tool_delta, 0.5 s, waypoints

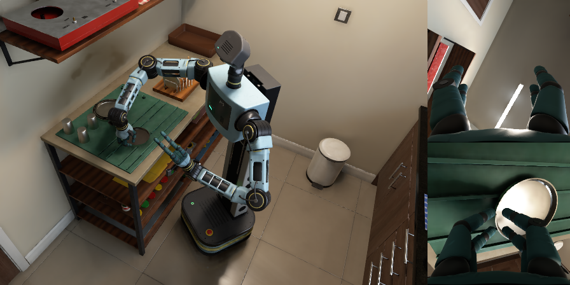R -329 1238 1168, 11 97 20, 46 -23 86, 10, tips 19 -13 131, 19 13 131, -19 13 131, -19 -13 131. L -94 921 867, -52 -85 -9, 56 -25 -79, 112, tips 19 66 131, 19 -66 131, -19 -66 131, -19 66 131. Base. Camera 2128, 7 72 69, 100 -10 0

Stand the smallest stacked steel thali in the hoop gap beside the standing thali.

R500496517500500500501t500500500i500500500m500500501r500500500 L500500500i500500500m500500500 B500500500
